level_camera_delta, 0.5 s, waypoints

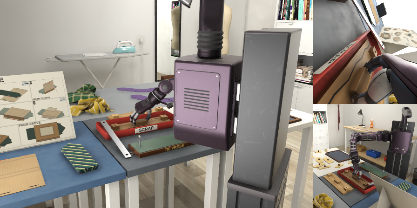R -73 458 1250, -20 91 35, -88 -1 -48, 55, tips 12 6 104, 20 73 105, 5 73 105, -9 36 47, -18 35 43. Base. Camera 485, 0 29 96, 100 0 0

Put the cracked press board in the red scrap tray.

R500500500500500500505t500496500i500503500m500503500r500499500l500500500 B500500500
